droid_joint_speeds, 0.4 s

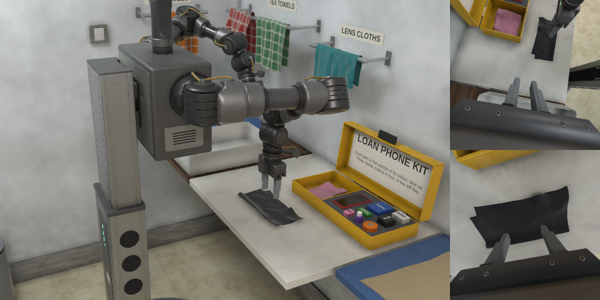R joints 90 10 -118 118 -64 -13 13, 386 -99 854, 0 1 -100, 2 -100 -1, 64. L joints 112 48 -120 117 -43 18 -106, 479 201 1031, 1 -50 -87, -100 -1 0, 22. Torso joints 771. Base. Camera -403 -1389 1648, 39 83 -39, 90 -43 1

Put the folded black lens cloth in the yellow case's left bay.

[-0.15, -0.06, -0.05, -0.20, 0.05, -0.08, -0.13, 0.42, 0.00, 0.00, 0.00, 0.00, 0.00, 0.00, 0.00, 0.80, 0.000, 0.000, 0.000, 0.000]
